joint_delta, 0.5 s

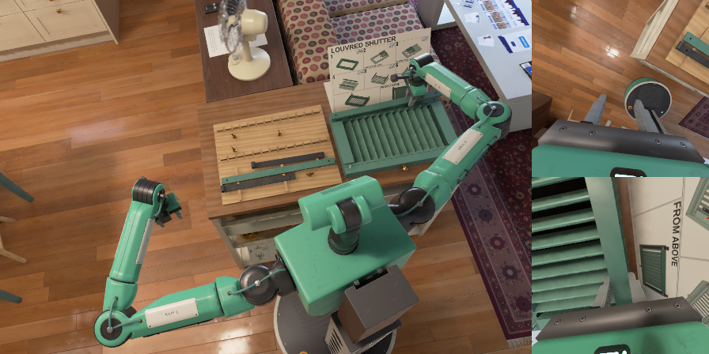R joints 105 74 -121 76 -81 75 -74, 554 -648 71, 0 1 -100, 96 -27 -1, 29. L joints 99 82 -78 122 -78 107 42, 424 419 269, 0 0 -100, -1 -100 0, 52. Torso joints 610. Base. Camera -218 245 1504, 45 -12 -88, -43 -90 -10

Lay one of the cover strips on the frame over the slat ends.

R507507488515497494515471 L499501499501499498500500 T501 B500500500
